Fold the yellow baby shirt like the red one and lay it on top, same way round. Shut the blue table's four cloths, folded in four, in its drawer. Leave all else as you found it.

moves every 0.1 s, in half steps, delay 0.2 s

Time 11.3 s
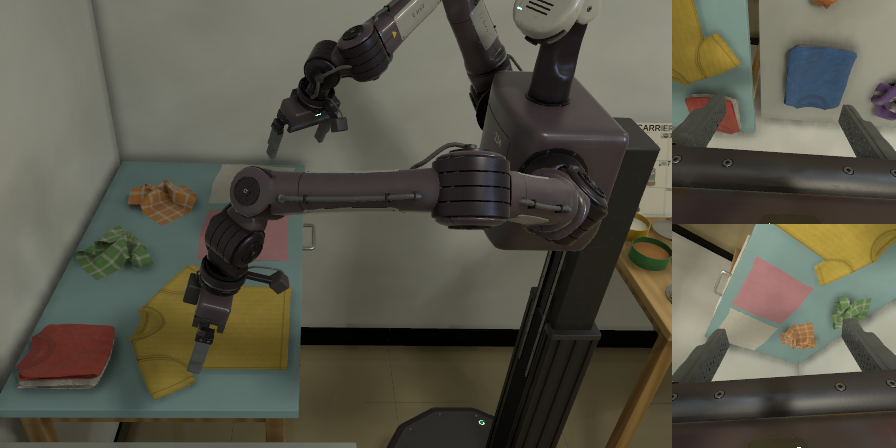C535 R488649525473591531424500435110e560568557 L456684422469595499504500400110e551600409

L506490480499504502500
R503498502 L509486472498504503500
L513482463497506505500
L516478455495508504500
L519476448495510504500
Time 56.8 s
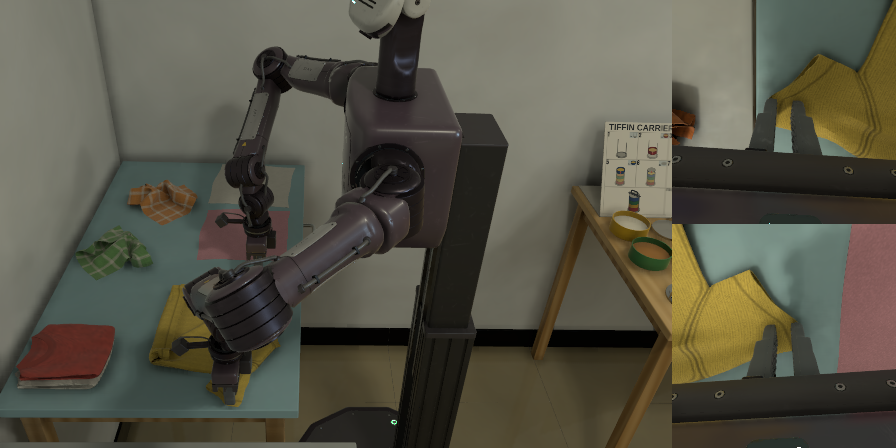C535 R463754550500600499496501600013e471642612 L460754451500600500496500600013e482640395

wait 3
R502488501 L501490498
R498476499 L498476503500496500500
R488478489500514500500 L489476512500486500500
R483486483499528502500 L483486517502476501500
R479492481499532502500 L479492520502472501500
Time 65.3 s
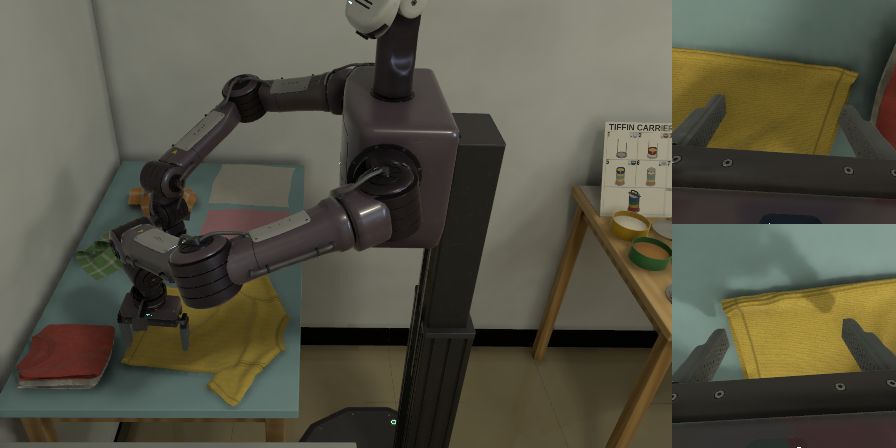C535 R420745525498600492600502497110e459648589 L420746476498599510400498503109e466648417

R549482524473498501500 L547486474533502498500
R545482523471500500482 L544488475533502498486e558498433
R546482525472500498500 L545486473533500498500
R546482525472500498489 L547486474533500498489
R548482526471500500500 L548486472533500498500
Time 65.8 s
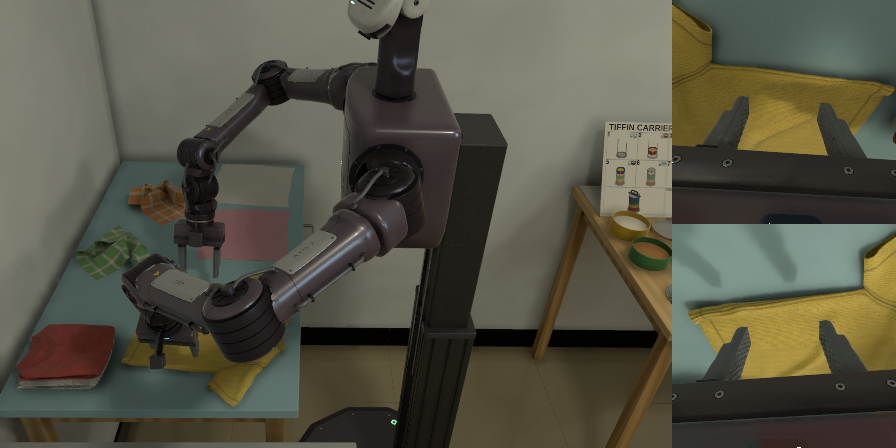C535 R432740532497594466600502497066e474648613 L433742469500592540400498503066e484648395

R548480526473500501489 L546484471533500498489
R548480526474498499500 L545482473533500498500
R546480525472498498489 L545484473533502498489
R546480525471500500500 L546484471533502498500
R546482525473500501500 L545488473531500497500
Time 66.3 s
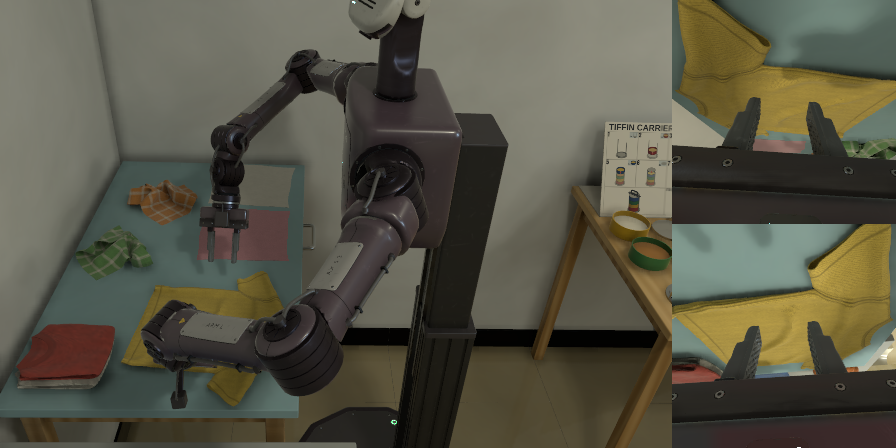C535 R446734539498580441600500497033e493646629 L447737460501573569400499503033e503647383

R542500524476500500500 L537508482528500498500
R533520523477500499500 L527530492526500498500
R529528522476500500500 L522538496523500499500
R525526520478500500497 L519536496520500499497
R519516515487500501500 L514522497512500501500
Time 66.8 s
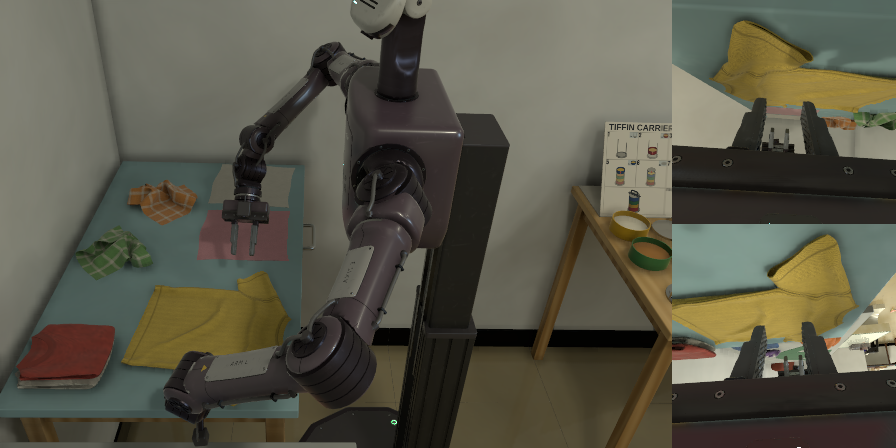C535 R455736545498566425600500497033e507645635 L454742457503555584400500503033e509650381

L508506498504500501500
hold
hold
R501500498
hold
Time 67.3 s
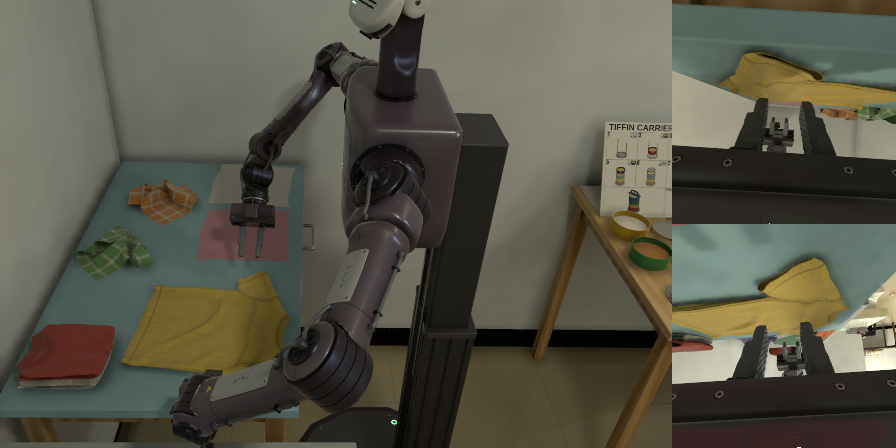C535 R458738547498561421600500497030e508645635 L456745456503550587400500503030e509652382

hold
hold
L506522502
L509544501
L506534502
L502514501
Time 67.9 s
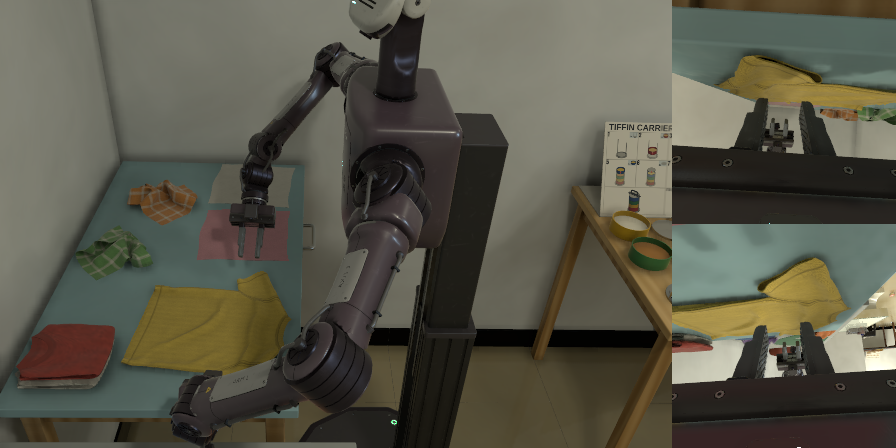C535 R458738547498562421600500497030e508645635 L457748457503550587400500503030e507654383

L502506501
L502506501
L502506501
L502508501
hold
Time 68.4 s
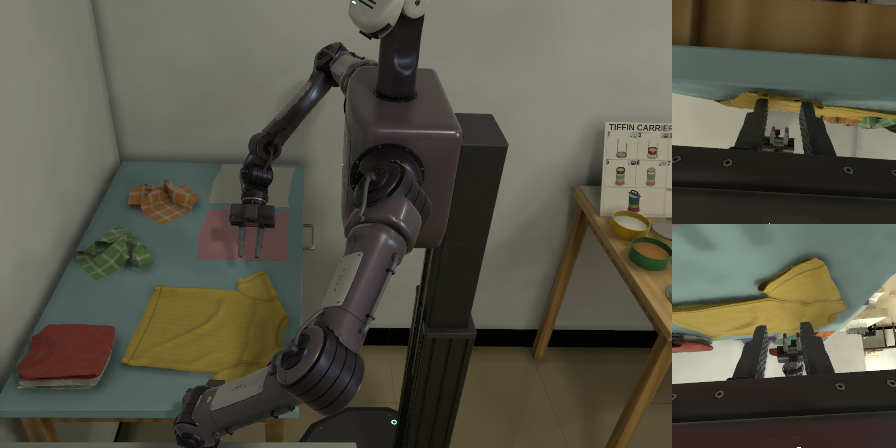C535 R458738547498562421600500497030e508645635 L457752457503549587400500503030e506656384

hold
L503508499497498501494
hold
hold
hold
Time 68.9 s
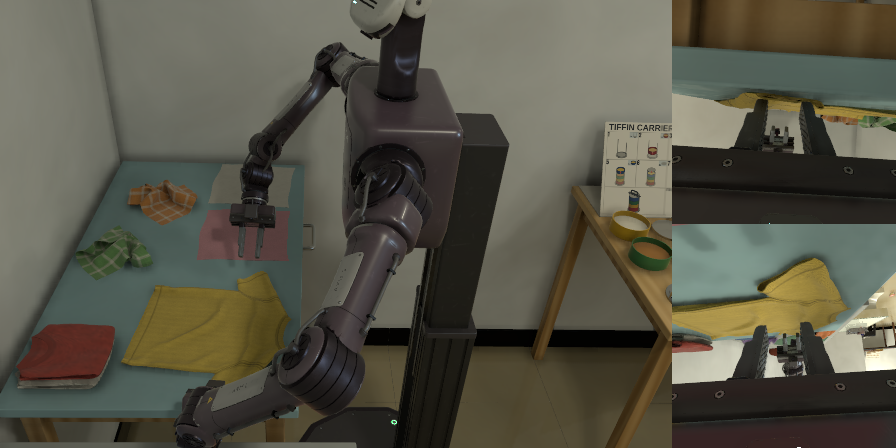C535 R458738547498562421600500497030e508645635 L457752457502549587400499503030e507656384

hold
hold
L503508499496500499495
hold
hold
hold
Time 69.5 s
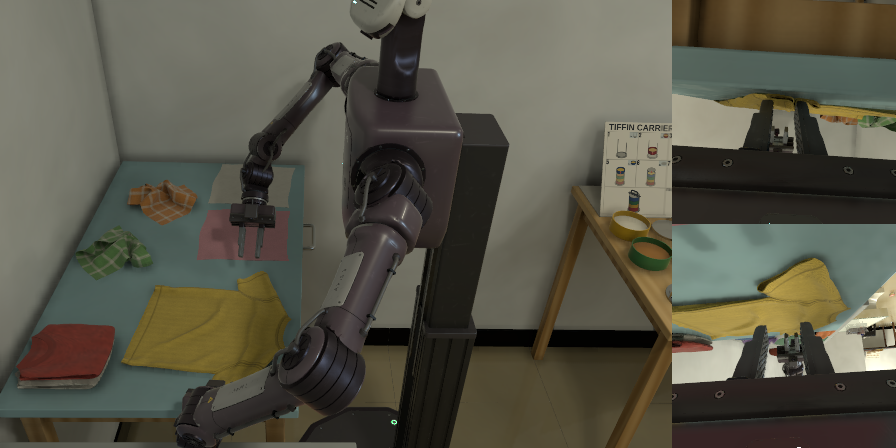C535 R458738547498562421600500497030e508645635 L457752457502550587400500503020e506656384

L503508499498500499494
hold
hold
hold
L503508499497498501495
hold
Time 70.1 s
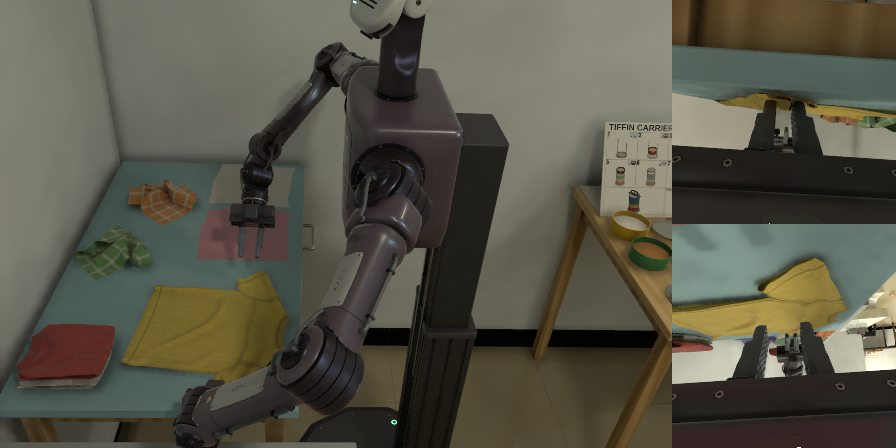C535 R458738547498562421600500497030e508645635 L457752457503549587400500503014e506656384

hold
hold
L506508499497500498497
hold
L504508498497500501504
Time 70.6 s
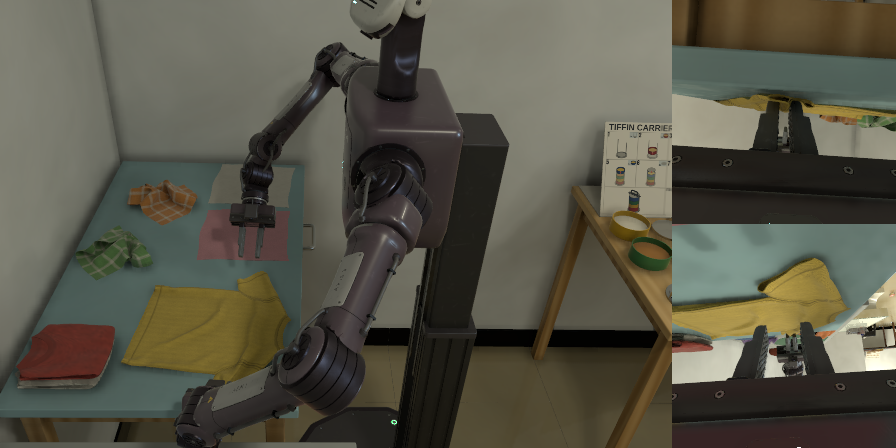C535 R458738547498562421600500497030e508645635 L457752457502549587400500502004e506656384

hold
L504508498498500499495
hold
hold
hold
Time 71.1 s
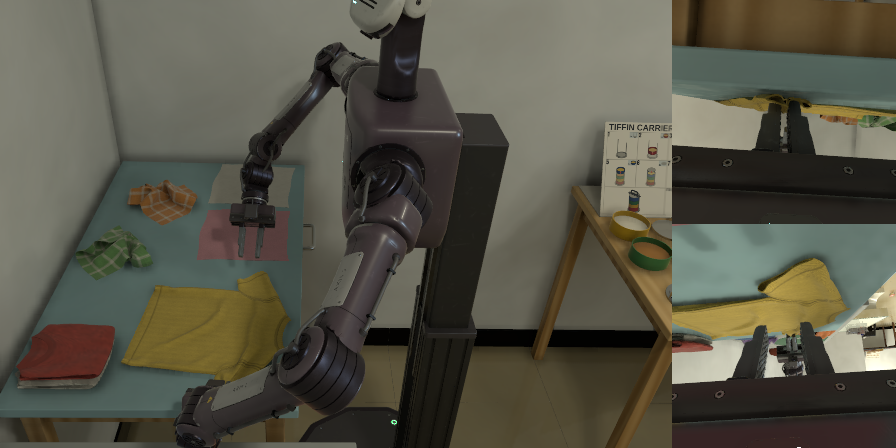C535 R458738547498562421600500497030e508645635 L457752457502549587400500503006e506656384

hold
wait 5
L504500501490500500500
L505488503481500499500
L504478508478500500500
L503470509477500501500
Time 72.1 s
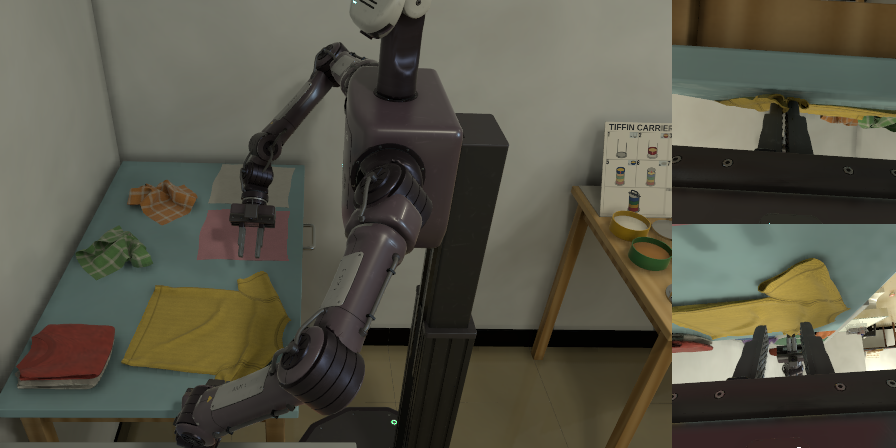C535 R457738547498562421600500497030e508645635 L457752457502553585400500503003e507654383

L503468509477500501500e504470491
L502470508477500501500
L500472510476500500500
L501476516474500499500
L502478521473500501500
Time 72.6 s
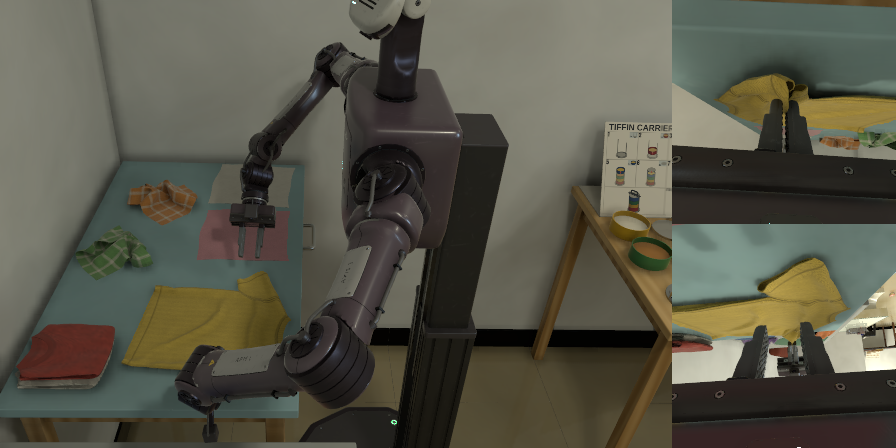C535 R458738547498562421600500497030e508645635 L457743460502572570400500503003e509647381

L502476521473500501500
L502476521473500501500
L502478521471500500500
L504478519471500500500
L502476518473500501500
